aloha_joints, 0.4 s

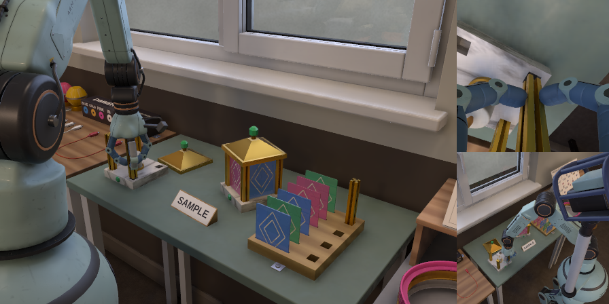R joints -35 38 109 -9 28 -138, 362 279 59, -1 0 -100, -100 -1 1, 16, tips 0 -15 131, 15 7 132, -15 8 132. Torso joints 277. Base. Camera -244 -576 547, 69 60 -41, 65 -76 -1
[-0.615, 0.669, 1.894, -0.153, 0.480, -2.401, 0.11, 0.000, -0.015, 0.131, 0.015, 0.007, 0.132, -0.015, 0.008, 0.132, 0.277, 0.000, 0.000, 0.000]

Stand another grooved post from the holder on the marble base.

[-0.614, 0.695, 1.889, -0.165, 0.465, -2.384, 0.01, 0.000, -0.012, 0.129, 0.005, 0.005, 0.126, -0.005, 0.005, 0.125, 0.277, 0.000, 0.000, 0.000]
